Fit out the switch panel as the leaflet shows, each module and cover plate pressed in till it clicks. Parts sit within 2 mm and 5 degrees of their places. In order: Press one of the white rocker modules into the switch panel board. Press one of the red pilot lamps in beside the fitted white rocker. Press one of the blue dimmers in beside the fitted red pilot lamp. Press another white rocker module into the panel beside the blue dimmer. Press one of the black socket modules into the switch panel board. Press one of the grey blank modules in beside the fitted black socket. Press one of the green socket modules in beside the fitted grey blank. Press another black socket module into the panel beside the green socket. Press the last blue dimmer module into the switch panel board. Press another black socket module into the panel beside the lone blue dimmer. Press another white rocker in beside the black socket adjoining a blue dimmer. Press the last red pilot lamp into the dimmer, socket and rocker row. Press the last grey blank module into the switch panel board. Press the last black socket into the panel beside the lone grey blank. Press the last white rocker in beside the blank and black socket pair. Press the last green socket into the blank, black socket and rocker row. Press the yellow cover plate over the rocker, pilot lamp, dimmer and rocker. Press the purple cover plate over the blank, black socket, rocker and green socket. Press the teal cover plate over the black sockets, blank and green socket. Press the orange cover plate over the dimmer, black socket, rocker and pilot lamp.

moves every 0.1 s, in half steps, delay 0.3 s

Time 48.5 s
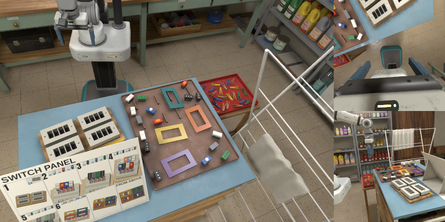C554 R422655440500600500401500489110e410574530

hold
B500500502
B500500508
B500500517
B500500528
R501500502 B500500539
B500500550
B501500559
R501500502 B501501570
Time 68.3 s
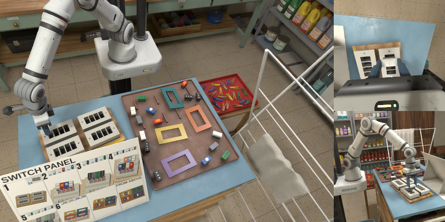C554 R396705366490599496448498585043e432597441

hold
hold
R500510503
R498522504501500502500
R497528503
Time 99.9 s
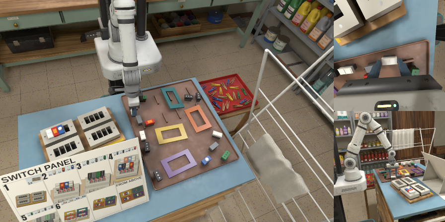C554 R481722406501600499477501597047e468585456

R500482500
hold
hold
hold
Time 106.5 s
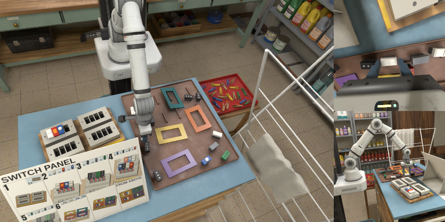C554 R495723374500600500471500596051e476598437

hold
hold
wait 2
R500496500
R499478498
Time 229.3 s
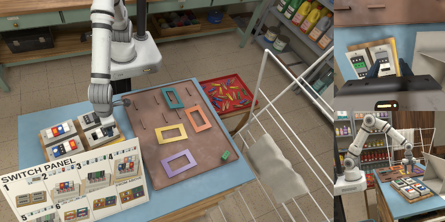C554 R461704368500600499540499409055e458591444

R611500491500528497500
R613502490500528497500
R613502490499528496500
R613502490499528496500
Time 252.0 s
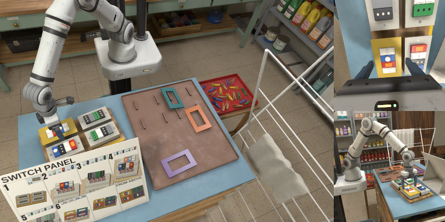C554 R406711370500600499552499415092e434596441

R611492500500504500500
R611500500500506500500
R612504498500508500500
R611506497502508499500
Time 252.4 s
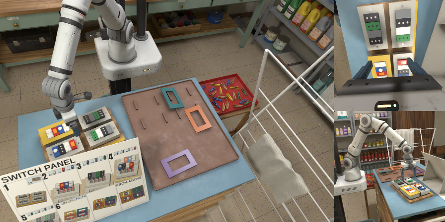C554 R425703371500600500551500414099e444591445

R612506495502510499500
R611508494499512498500
R611508494499514498500
R611508494502514499500
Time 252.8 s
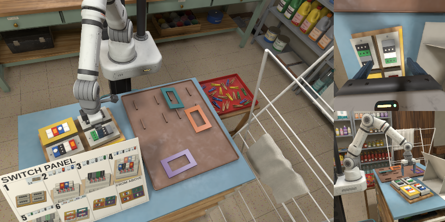C554 R446703370499600500547500412099e454590446

R613508493502512499500
R611510491499512498500
R611510491499510498500
R609510485500508500500
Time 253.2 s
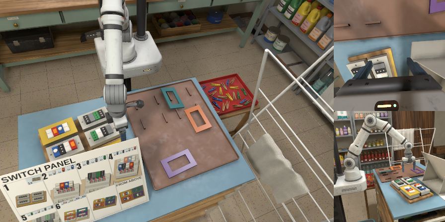C554 R470705369500600500539500408099e464591444

R608510478
R607510468
R604510461500494497500
R600514451500488497500
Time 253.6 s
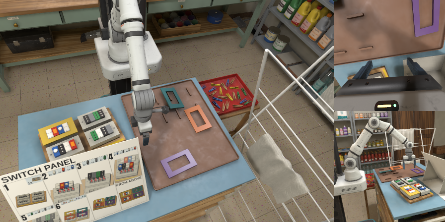C554 R497707366499600500531500405099e475595440

R593520443499486498500
R584526438500484500500
R571534439500482500500
R555540450499486498500
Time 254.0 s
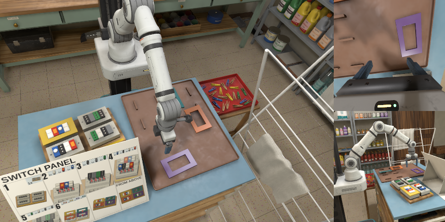C554 R516709360500600500533500405099e486605433

R532542470499490498500
R514534485
R503522495
R500514497
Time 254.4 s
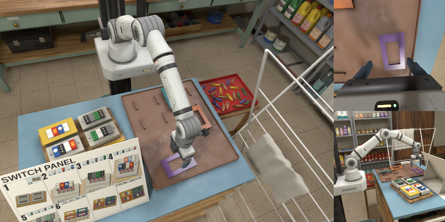C554 R534716346499600501544501410099e496622423

R500508500
R498506501
R498506501
hold
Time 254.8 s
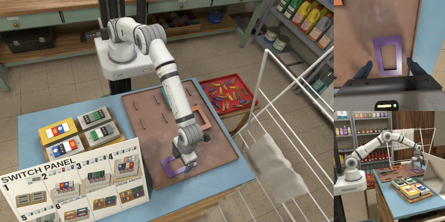C554 R536722344500600500546501411099e497627421

hold
hold
hold
R498514501
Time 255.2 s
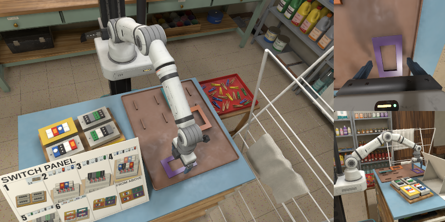C554 R536723344500600500546500411099e497627420

R500528503500498500500
R500530503
R500522500
R500510500
hold
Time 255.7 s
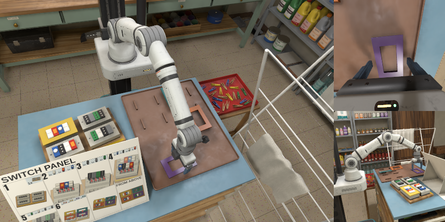C554 R536726344500600500547500411099e498628420

R500500500
hold
hold
hold
R500498500500500500477
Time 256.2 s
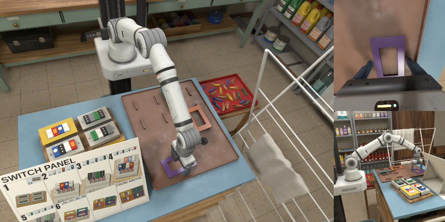C554 R536729344500600500547500412099e498630419

hold
hold
hold
hold
hold
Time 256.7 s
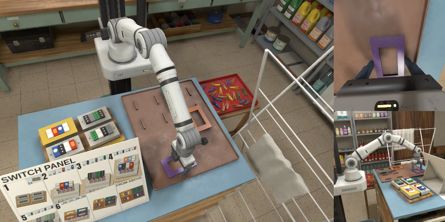C554 R536729344500600500547500412086e498630419

R498488501
R498468501
R492444509500502500500
R477428522500504500500
R459424538500506500500
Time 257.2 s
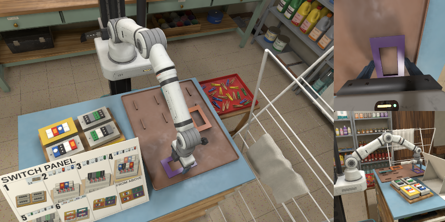C554 R536728344500600500547501412085e498629419

R444430551502508499500
R433442558503510500500
R426450561503510500500
R422458562501510502500
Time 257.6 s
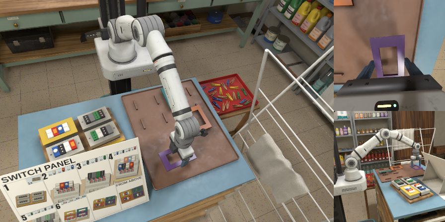C554 R533717347500600500545500411085e494618425

R415466560501510502500
R408476550504510502500
R403488534506508500500
R398500520506502500500
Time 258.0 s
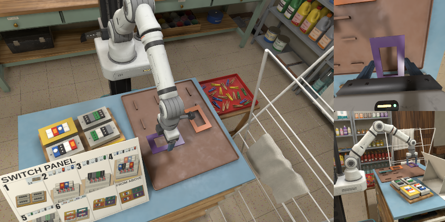C554 R516704361500600500538500407085e484601436

R395508507506494500500
R394512499506488500500
R392514501506484500500
R395514507506482500500
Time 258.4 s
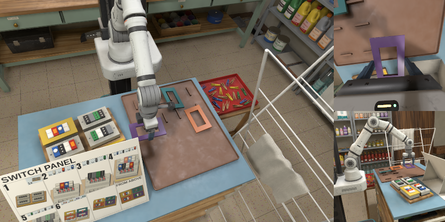C554 R496701369501600503533503406085e474593443

R394512512503482500500
R399514511503486500500
R403516507503488500500
R420518503503490500500
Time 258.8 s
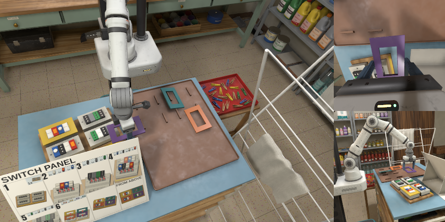C554 R474704369501600507543506410085e464593442

R440520501500494500500
R466518500
R484516500
R497512500
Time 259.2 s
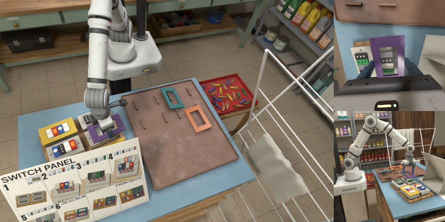C554 R454707371501600509552508415085e456593441

R500510500
R501506502
R500504500
R502502499
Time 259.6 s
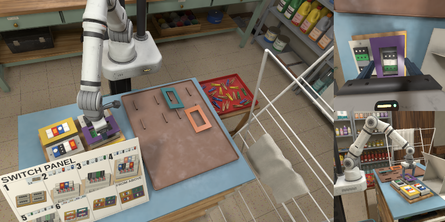C554 R449711371500600509552507415085e453594439

hold
hold
hold
R500506497
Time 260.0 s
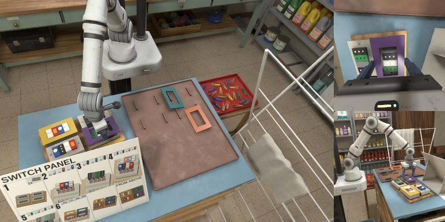C554 R449712371500600509552507415085e453595438

R500512497500500503500
R500512497
R500508500
R501504504
R502504509
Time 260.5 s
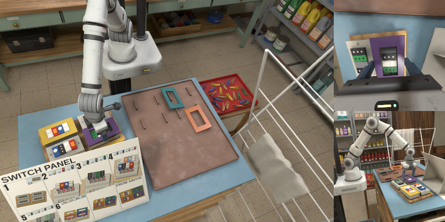C554 R449713371500600509552508415085e454596437

R502504509494500500500
R501504504489500499500
R501506502489500499500
R500508500492500499500
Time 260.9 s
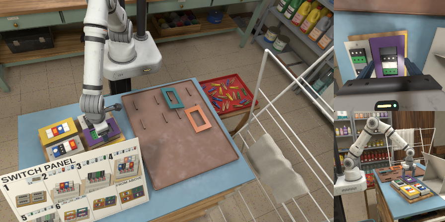C554 R449715371499600509552508415085e454596437

R500506500494500500500
R500502500
hold
hold
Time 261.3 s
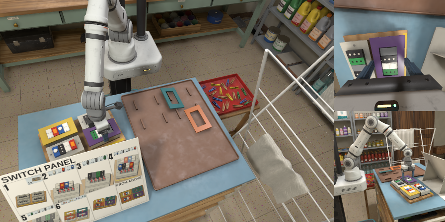C554 R449716371499600501552501415085e454594439

hold
hold
R501500502
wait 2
R501508502
R500518500
R500524500
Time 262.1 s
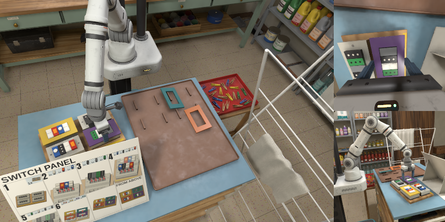C554 R449717371499600500552500415085e454594439

R500532500
R501532502
R501530502502500499500
R501530502
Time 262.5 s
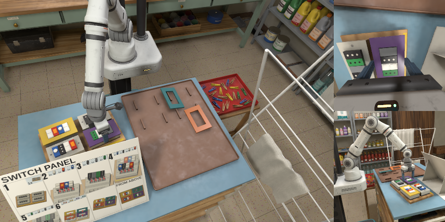C554 R449718371499600499552500415085e454595438

hold
R501526502
R501514502
R501500502
R501498502
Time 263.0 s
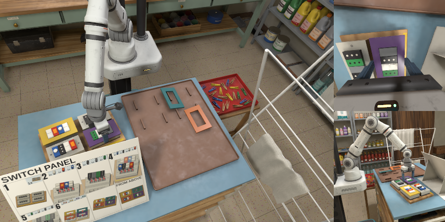C554 R449718371499600499552500415085e454595438

hold
hold
R501498502502500499510
R501498502502500499507
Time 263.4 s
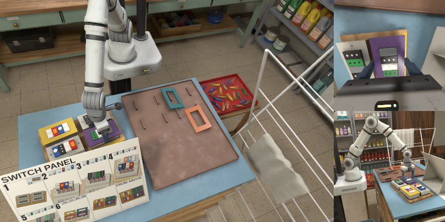C554 R449718371499600499552500415085e454594439

hold
hold
R501488502500498500500
R507468505500496500500
R521450519500490503507
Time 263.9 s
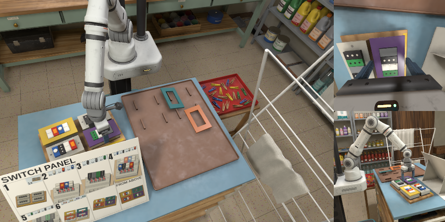C554 R449717371500600499552500415092e454594439

R542446533498480504500
R559456547500470506500
R570472556500464506500
R574486561500462506500
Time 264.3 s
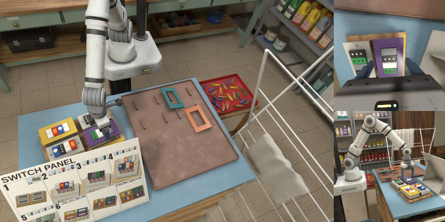C554 R451712373499600499555500417092e455591443

R575496559501462507500
R575502559501464507500
R575504559501464507500
R574504561501462507500
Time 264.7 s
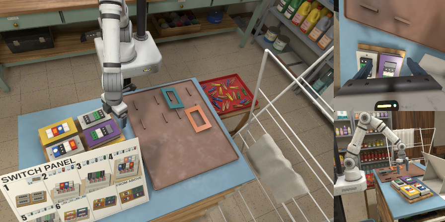C554 R465705384495600498574502433099e462585455

R574504561501462507500
R575504559502462506500
R575504559504462507500
R576504561504462507500
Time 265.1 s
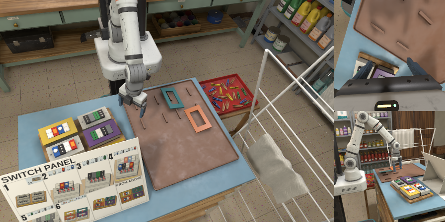C554 R481705396489599496589508455099e468582463

R576504561504464507500
R574504561504464507500
R574506561505462509500
R575508559505462509500
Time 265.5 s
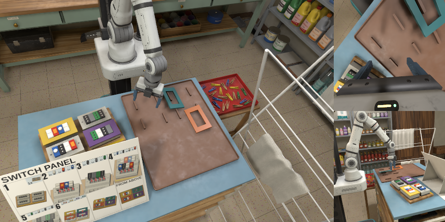C554 R495706407485599494597513479099e475581469

R577510558505464509500
R572516556507466508500
R567526553507468508500
R552534542505474506500
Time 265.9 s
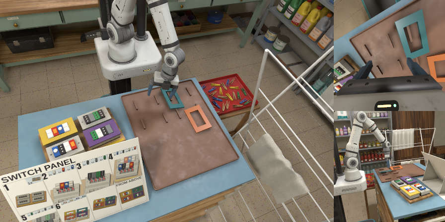C554 R511707420481598492598520506099e482581473

R534538527504484505500
R516534513503492500500
R505524503
R500516500
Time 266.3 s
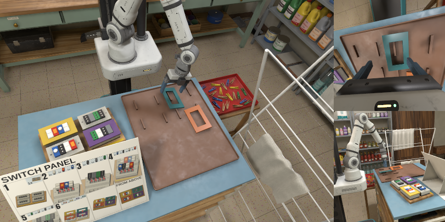C554 R526712432477597490592526531099e493584474

R497510500
R500508500
hold
R500502500
